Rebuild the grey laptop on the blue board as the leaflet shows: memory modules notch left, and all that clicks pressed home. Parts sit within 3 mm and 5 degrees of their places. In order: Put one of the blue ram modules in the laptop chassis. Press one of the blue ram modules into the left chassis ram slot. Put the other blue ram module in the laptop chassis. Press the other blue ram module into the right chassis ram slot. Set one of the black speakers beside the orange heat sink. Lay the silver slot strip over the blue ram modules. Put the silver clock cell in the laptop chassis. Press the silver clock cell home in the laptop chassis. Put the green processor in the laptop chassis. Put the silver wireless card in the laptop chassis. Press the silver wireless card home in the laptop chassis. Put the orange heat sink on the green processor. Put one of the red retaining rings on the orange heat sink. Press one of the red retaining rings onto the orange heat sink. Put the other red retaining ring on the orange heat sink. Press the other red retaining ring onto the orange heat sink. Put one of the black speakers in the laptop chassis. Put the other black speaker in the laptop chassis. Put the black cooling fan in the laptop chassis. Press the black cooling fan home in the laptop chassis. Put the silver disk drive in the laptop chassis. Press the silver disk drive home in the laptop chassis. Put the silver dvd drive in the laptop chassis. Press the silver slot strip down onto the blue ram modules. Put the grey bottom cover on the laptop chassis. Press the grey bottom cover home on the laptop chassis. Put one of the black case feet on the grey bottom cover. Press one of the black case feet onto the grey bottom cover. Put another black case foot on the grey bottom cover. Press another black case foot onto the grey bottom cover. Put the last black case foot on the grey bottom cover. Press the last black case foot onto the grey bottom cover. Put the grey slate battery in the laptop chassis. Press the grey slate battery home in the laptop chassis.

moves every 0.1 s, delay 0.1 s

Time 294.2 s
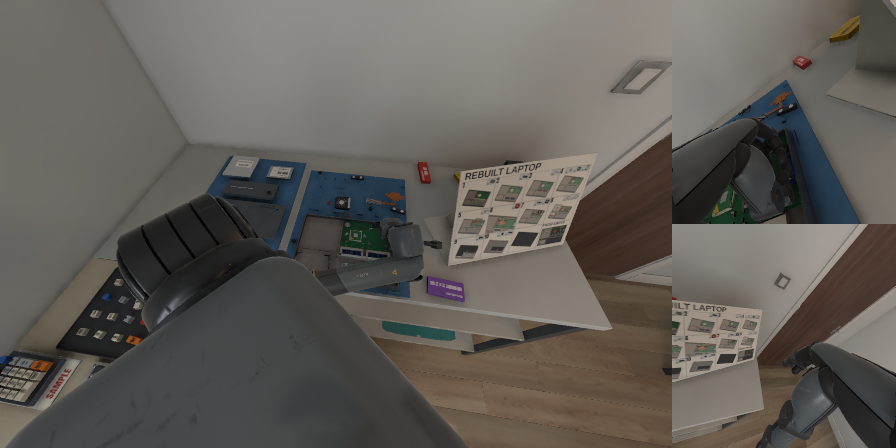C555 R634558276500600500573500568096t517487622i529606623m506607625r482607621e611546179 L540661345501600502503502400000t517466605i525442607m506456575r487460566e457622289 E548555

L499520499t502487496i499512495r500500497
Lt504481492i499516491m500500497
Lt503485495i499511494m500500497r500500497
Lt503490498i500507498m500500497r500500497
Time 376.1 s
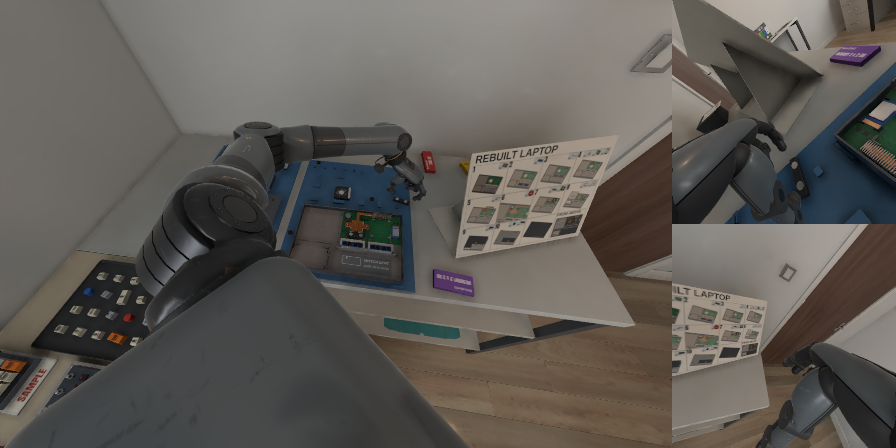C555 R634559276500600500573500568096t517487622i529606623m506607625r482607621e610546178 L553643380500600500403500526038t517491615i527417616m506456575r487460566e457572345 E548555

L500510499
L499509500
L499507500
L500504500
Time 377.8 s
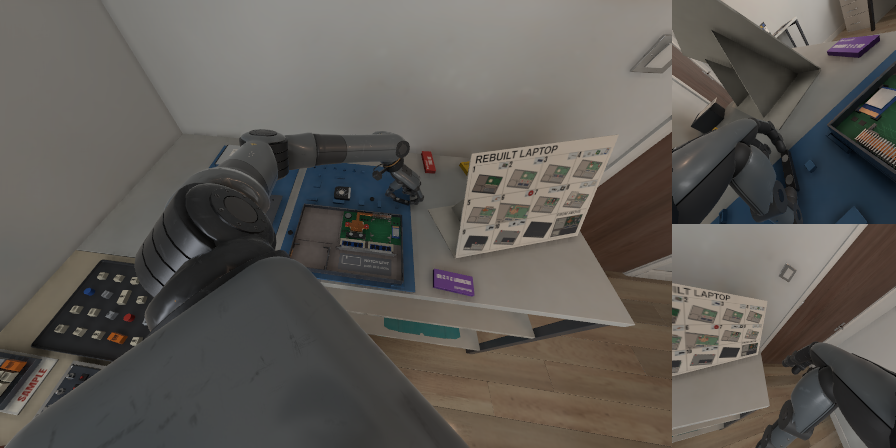C555 R634559276500600500573500568096t517487622i529606623m506607625r482607621e610546178 L553649380500600500403500526031t517487610i527422611m506456570r487459562e459575345 E548555

L499487499e495490504
L497478495500499500500m500500499r500499499
L492473488500497499500t501496499i500504499
L484480475500495499500m500500498r500499498
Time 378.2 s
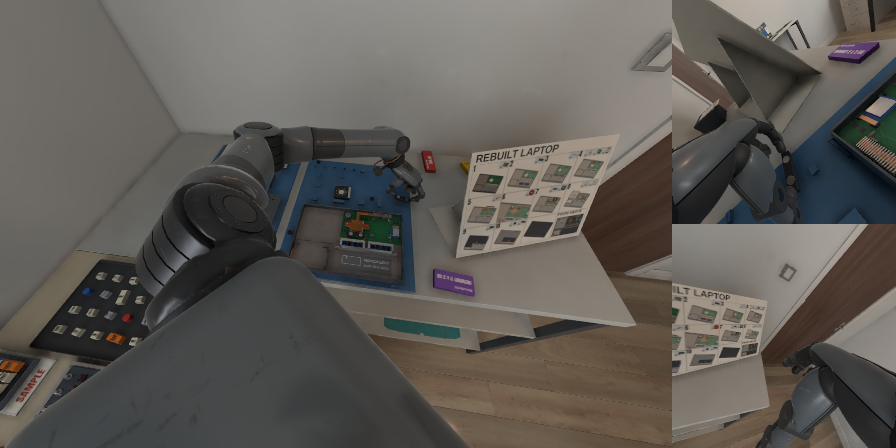C555 R634558276499600500573500568096t517487622i529606623m506607625r482607621e610546177 L552643379500600500403500525030t517486610i527422611m506456569r487459562e455570345 E548555

L477492463499493500500t501495499i500505498m500499498
L474499457499492500500t501494499i500506498m500500498r500500498
L475501457499492500500t501493499m500499498r500499498
L475501456499492500500i500507498m500500497r500499498
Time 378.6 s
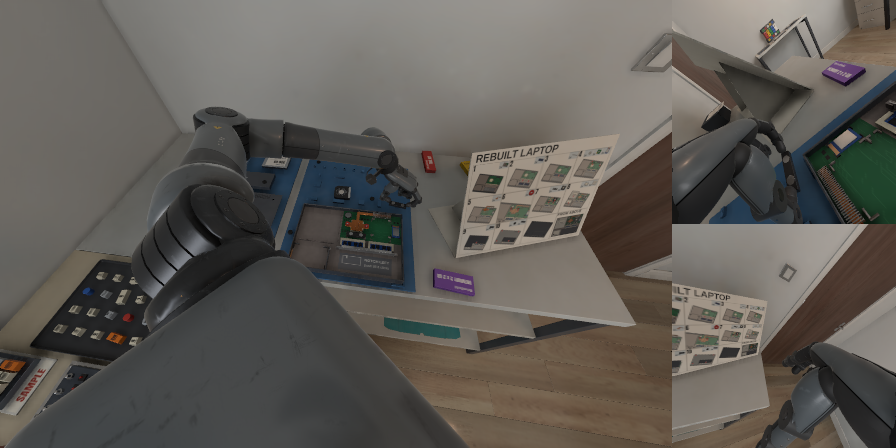C555 R634558276500600500573500568096t517487622i529606623m506607625r482607621e610546178 L543638365500600500401500515030t517486610i527422611m506456567r487458560e440562344 E548555

L475501457498492499500r500499498
L477500459498492499500m500500498
L480501464499493500500
L487506476499495500500
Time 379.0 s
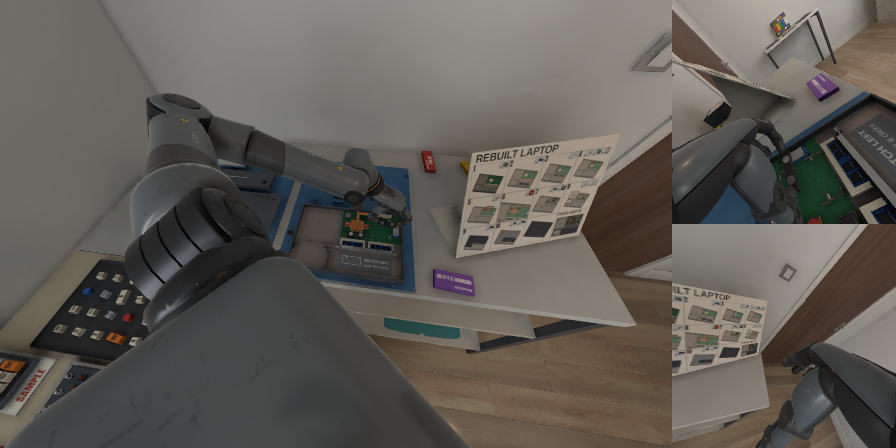C555 R634558276499600500573500568096t517487622i529606623m506607625r482607621e610546178 L532638346501600499400501503030t517486610i527422611m506456564r486457557e426555339 E548555

L494509489
L498507496
hold
hold
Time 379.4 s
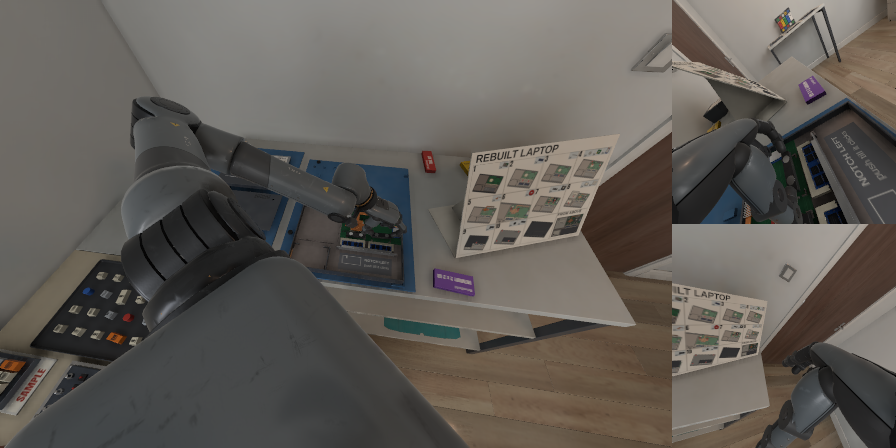C555 R634558276500600500573500568096t517487622i529606623m506607625r482607621e610546178 L529641339501600499400501498030t517486610i527422611m506455564r486457557e423556336 E548555

hold
hold
hold
hold
L500501502494500502500
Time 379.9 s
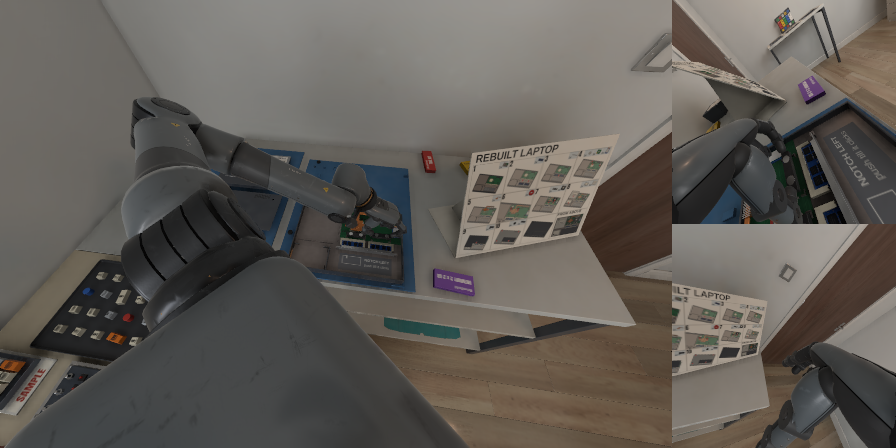C555 R634558276500600500573500568096t517487622i529606623m506607625r482607621e610546178 L529641339501600499400501498030t517486610i527422611m506455564r486457557e423556336 E548555

L499502503489501503500
L500503502490501503500
L501504501493501502500
L500505500496501501500
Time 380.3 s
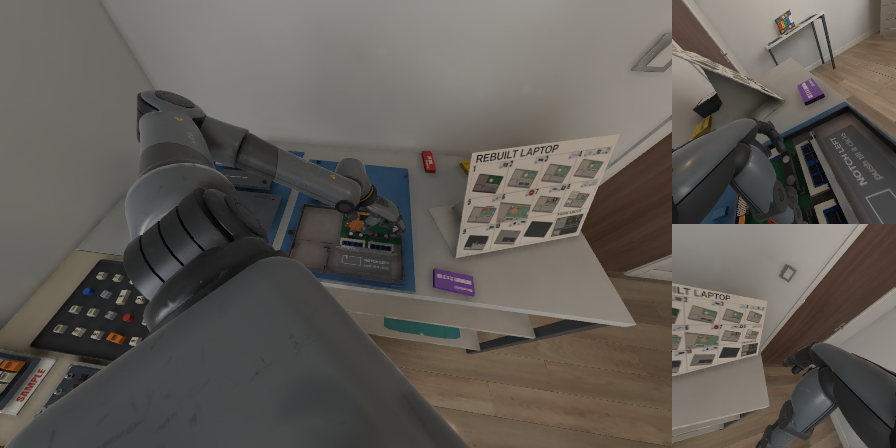C555 R634558276500600500573500568096t517487622i529606623m506607625r482607621e610546178 L528642340498599487400498499030t517486610i527422611m506455564r486457557e426554338 E548555

L500504500
hold
Lt501494499i500505499
L499499500t500498500i500502500
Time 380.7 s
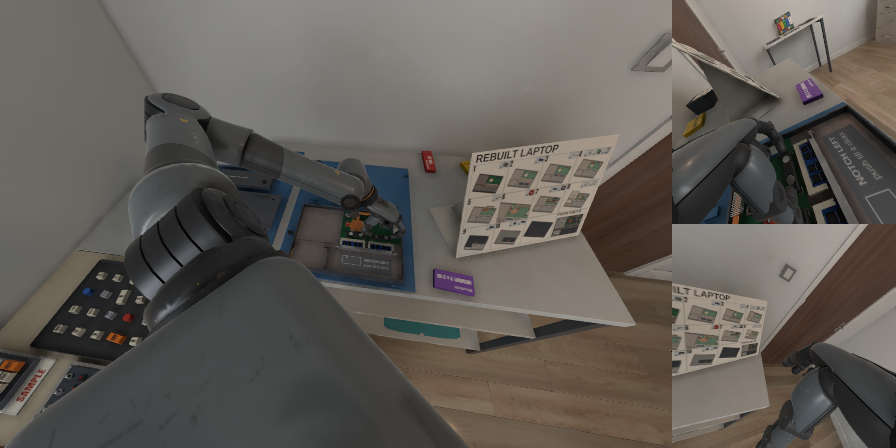C555 R634558276500600500573500568096t517487622i529606623m506607625r482607621e610546178 L529644340497599483400497500030t517486610i527422611m506455564r486457557e427556339 E548555

L499497500t500501501i500499501
L500497500t500502502i500499502
Lt500503503i500498503
Lt500503503i500497504m500501504r500501503
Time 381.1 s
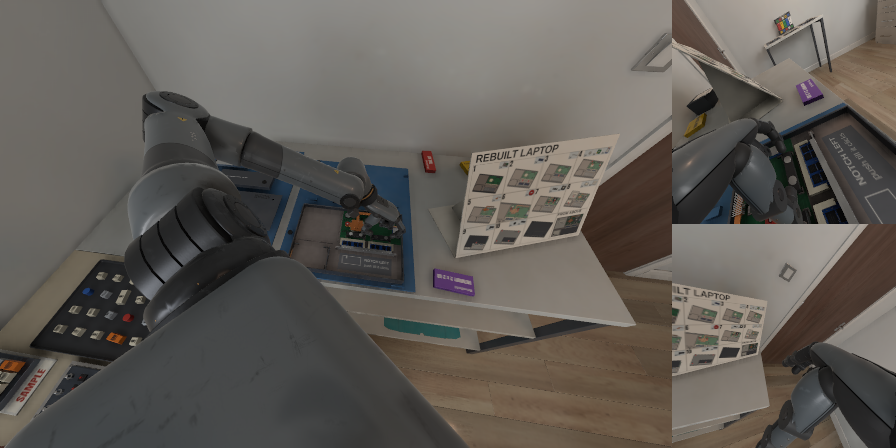C555 R634558276500600500573500568096t517487622i529606623m506607625r482607621e610546178 L528643340497599483400497500031t517486611i527422612m506455564r486457557e427555339 E548555

Li500497503m500501507r500501505
Lt500502501i500498501m500501507r500501505
Li500499500m500500506r500501505
Lm500500504r500501505
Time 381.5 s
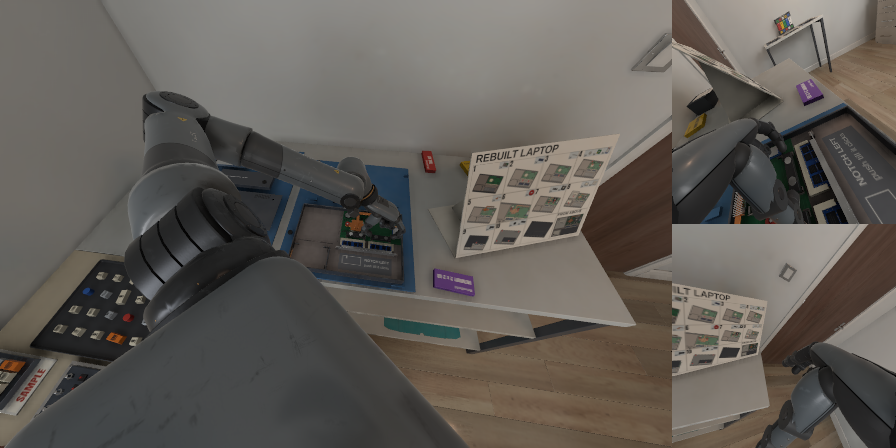C555 R634558276500600500573500568096t517487622i529606623m506607625r482607621e610546178 L528643340497599483400497500035t517489614i527418616m506457570r487458561e427555339 E548555

Lm500499503r500501504
hold
Lm500500501
Lm500500501
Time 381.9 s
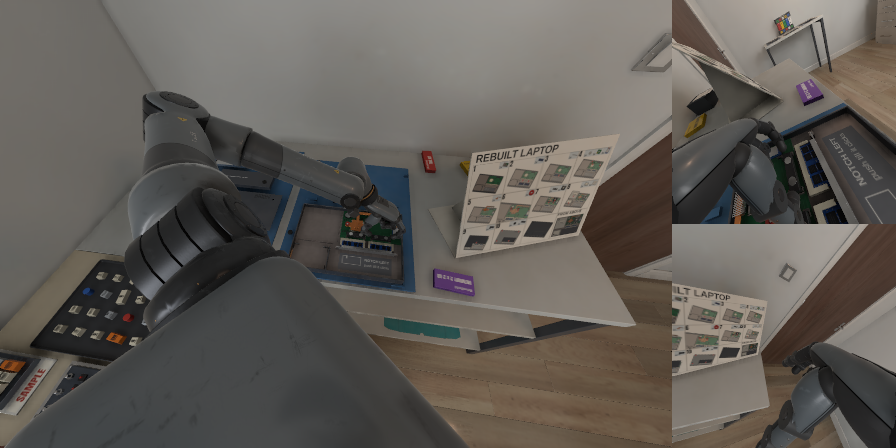C555 R634558276500600500573500568096t517487622i529606623m506607625r482607621e610546178 L529643340497599483400497500037t517490614i527418615m506456574r487460566e427555339 E548555

L499499500
L499491501
L497485504501502500500t500503504i500497504
L488488518503510501500t500507509i500492510
L480493532504518502500t500508509
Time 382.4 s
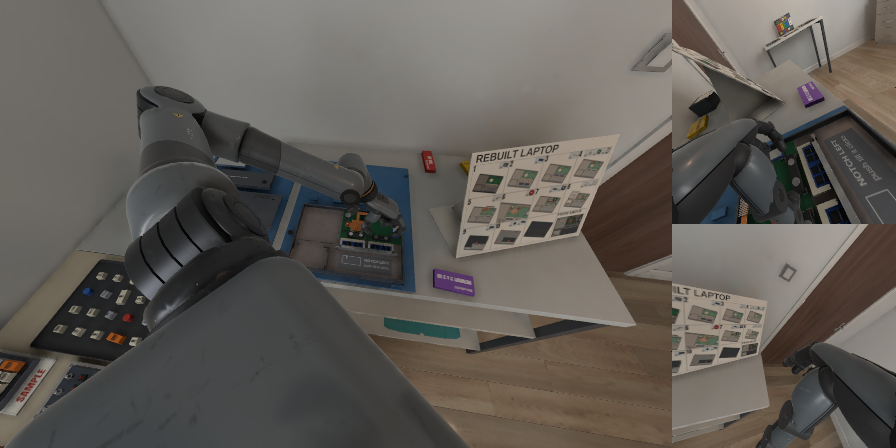C555 R634558276500600500573500568096t517487622i529606623m506607625r482607621e610546178 L528639341497599484400497501038t517491615i527417616m506456575r487460566e426552338 E548555

L476496540505523501500
L473499543505526501500
L472500543505527502500
L472500543505526502500
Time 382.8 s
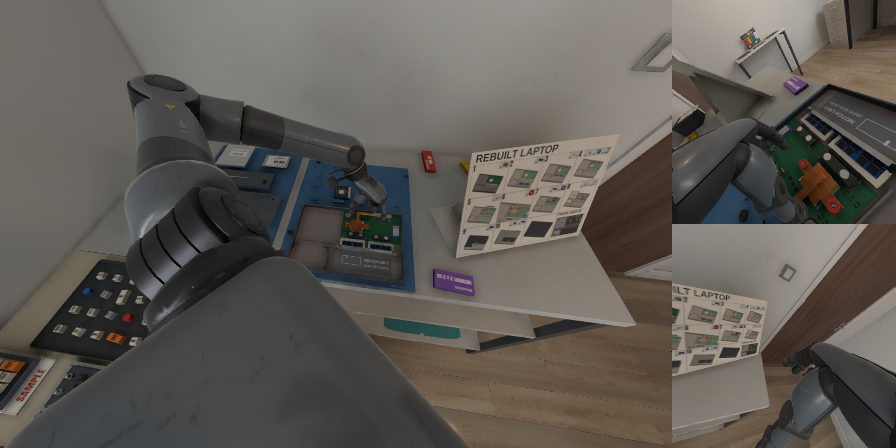C555 R634558276500600500573500568096t517487622i529606623m506607625r482607621e610546178 L517637357491599493406494533049t517498624i528410625m506456575r487460566e427549339 E548555

L471500544505526502500e512510506
L471500544506526502500e514508507
L472501544506526502500
L472501543506526502500
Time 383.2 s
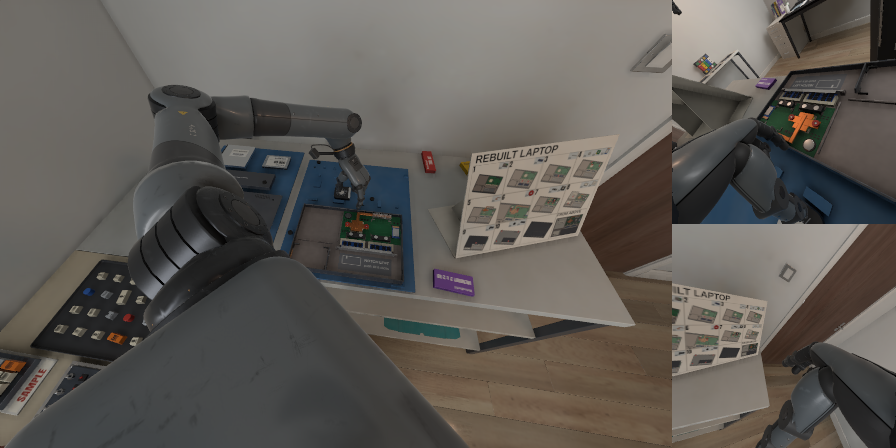C555 R634558276500600500573500568096t517487622i529606623m506607625r482607621e610546178 L505637377489599505426489566049t517498624i528410625m506456575r487460566e432553341 E548555

L473500541506525502500
L475500537505522502500
L481501528504516502500
L488501519504511502500
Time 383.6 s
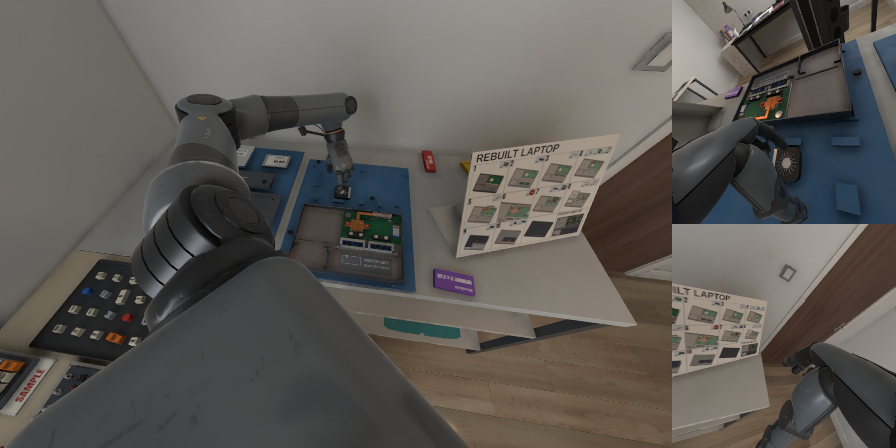C555 R634558276500600500573500568096t517487622i529606623m506607625r482607621e610546178 L493637394492598515455483588049t517498624i528410625m506456575r487460566e439558344 E548555

L494500510503506501500
hold
hold
hold
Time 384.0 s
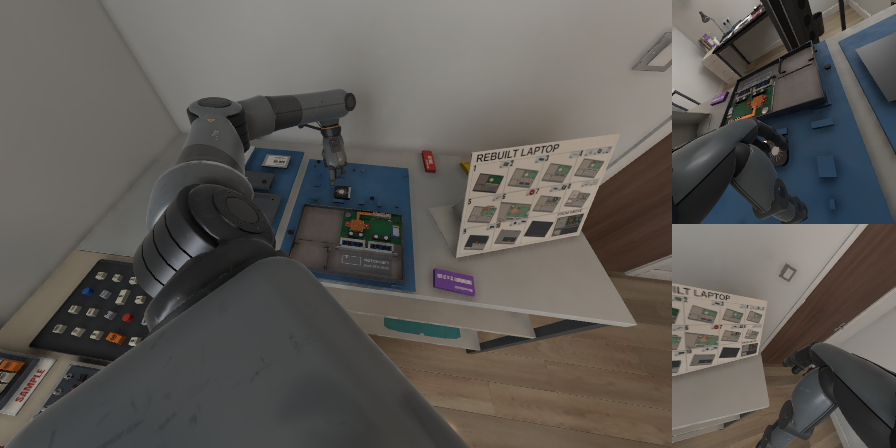C555 R634558276500600500573500568096t517487622i529606623m506607625r482607621e610546178 L490637400493598519464479591049t517498624i528410625m506456575r487460566e441560345 E548555

hold
L499506499
L499511499
L499513499
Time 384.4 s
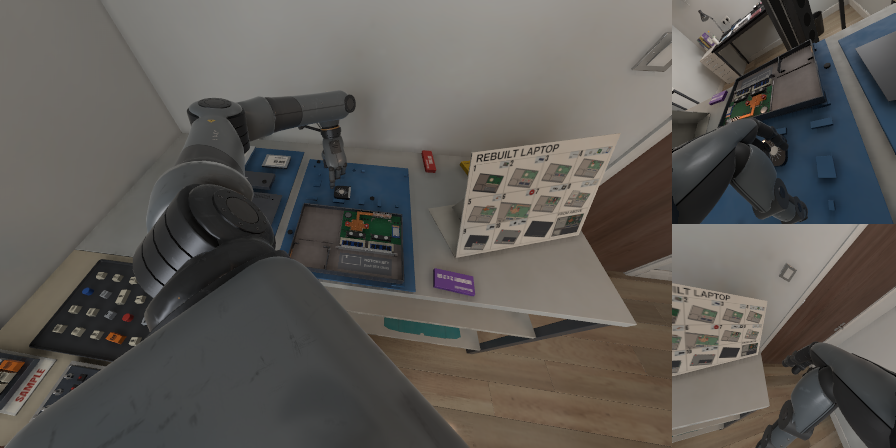C555 R634558276500600500573500568096t517487622i529606623m506607625r482607621e610546178 L489639399493598519464479591049t517498624i528410625m506456575r487460566e441560345 E548555

L500511499499500500500
L503508499
L507504499
L510502498
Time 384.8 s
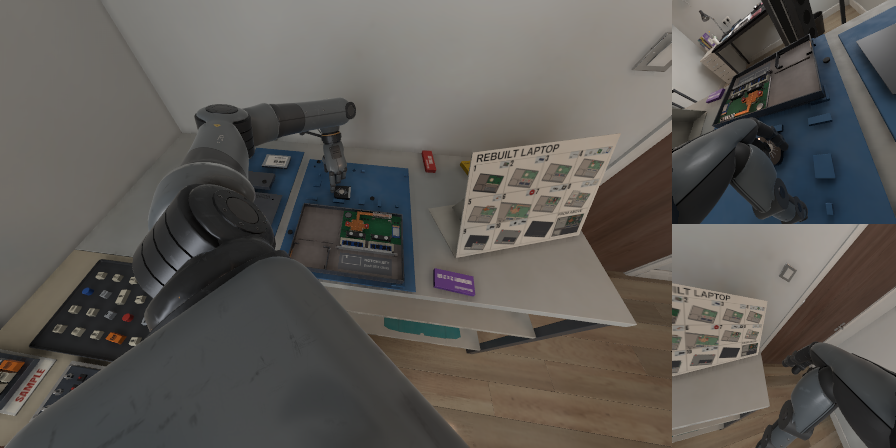C555 R634558276500600500573500568096t517487622i529606623m506607625r482607621e610546178 L490643399492598519464480591049t517498624i528410625m506456575r487460566e443563345 E548555

L511499498
L507494499
L503489500
L500486500
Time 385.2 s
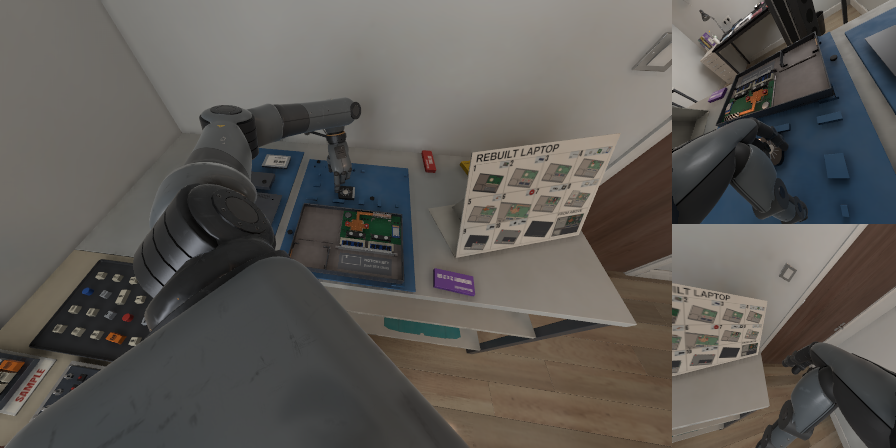C555 R634558276500600500573500568096t517487622i529606623m506607625r482607621e610546178 L494642398492598519464480591049t517498624i527410625m506456575r487460566e445563345 E548555

L499487500e497489501
L499492500e498492500
hold
hold
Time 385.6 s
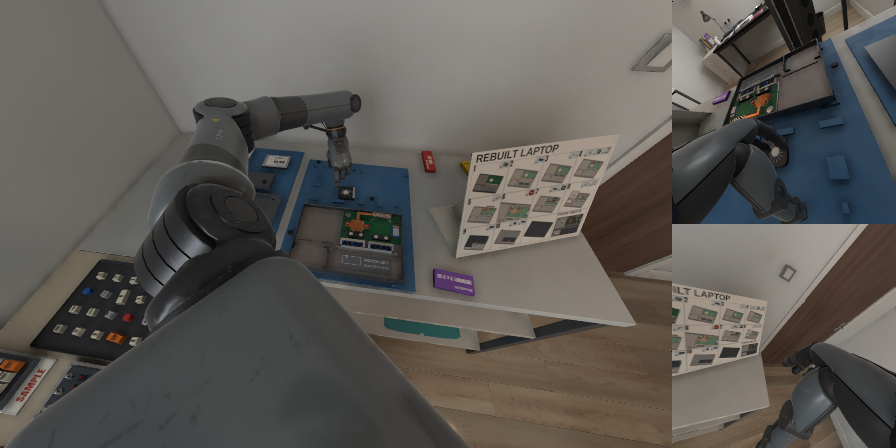C555 R634558276500600500573500568096t517487622i529606623m506607625r482607621e610546178 L493637399493598519464480591049t517498624i527410625m506456575r487460566e444560346 E548555

hold
hold
L505499495498503500500t500499499i500501498
L512499490496507499500t500496496i500503495
L519499485492512498500t500496495i500505493
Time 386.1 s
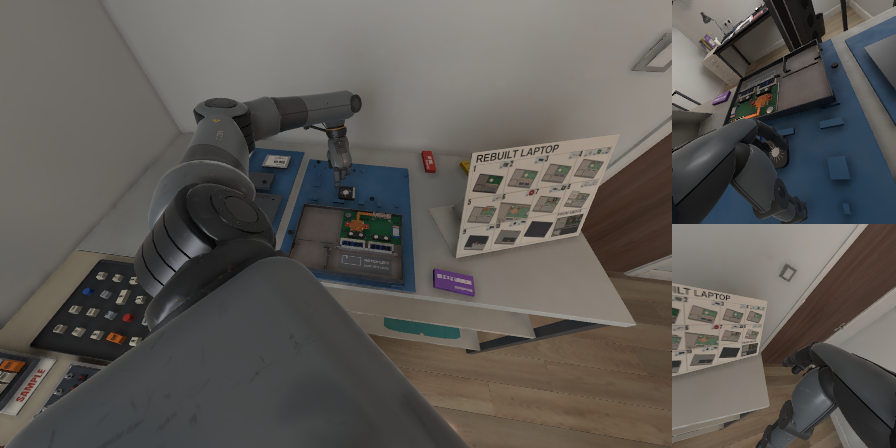C555 R634558276500600500573500568096t517487622i529606623m506607625r482607621e610546178 L494638398493598518466481592049t517498624i527410625m506456575r487460566e444561346 E548555

L524500481490515498500t500495494i500503495
L525503480490516498500t500496500i500503500m500500499
L522507482490514498500t500499498i500500499m500501500
L514510489494509499500t500498500i500503499m500500499
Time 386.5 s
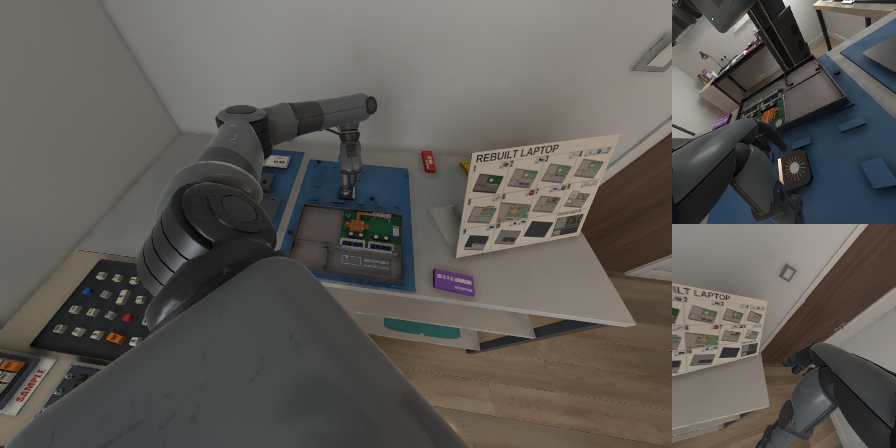C555 R634558276500600500573500568096t517487622i529606623m506607625r482607621e610546178 L504638390499600505486495599040t517492618i527415619m506456575r487460566e453565347 E548555

L505512495498504500500t500494499i499507498m500500498r500500498
L501508499t500500498i500499499m500499500r500500501
Lt500499500i500501500r500501500
Lt500496500i500503500m500500498r500500498
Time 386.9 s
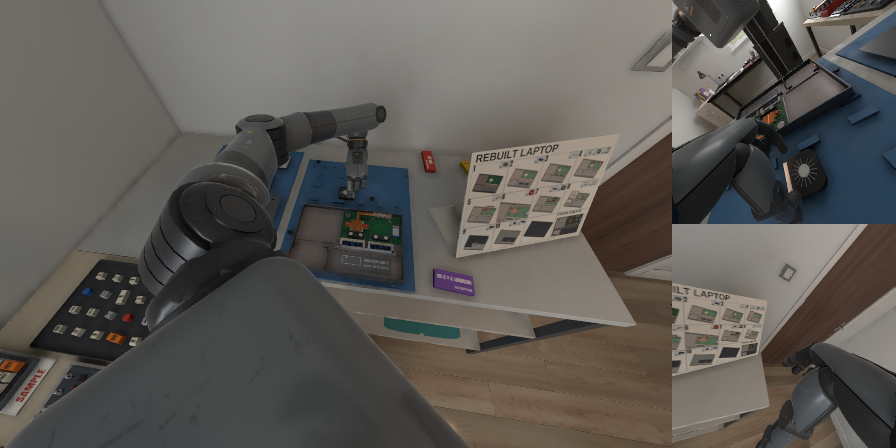C555 R634558276500600500573500568096t517487622i529606623m506607625r482607621e610546178 L508642386500600499494501600034t517488618i527420618m506456573r487460566e459568347 E548555

Lt500502499i500498500m500500501r500500501
Lr500500501
hold
Lm500500501
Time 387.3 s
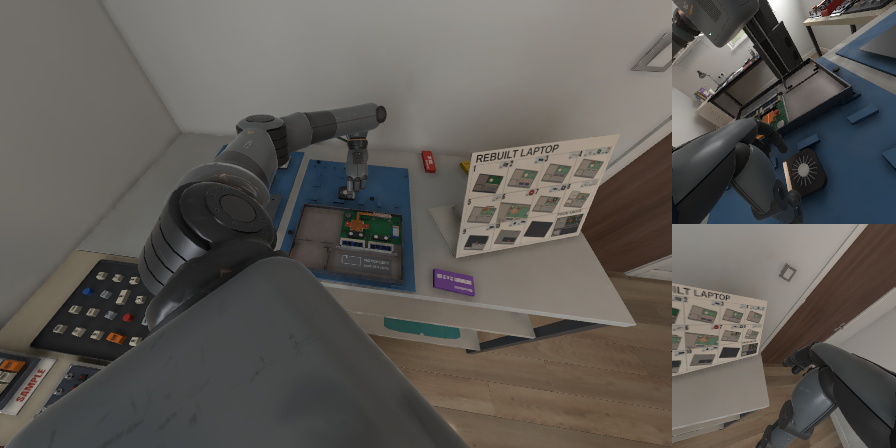C555 R634558276500600500573500568096t517487622i529606623m506607625r482607621e610546178 L508642387500600499494501600036t517489617i527418618m506456574r487460566e459568347 E548555

hold
hold
L500504500
L499508500
L499509500500499500500
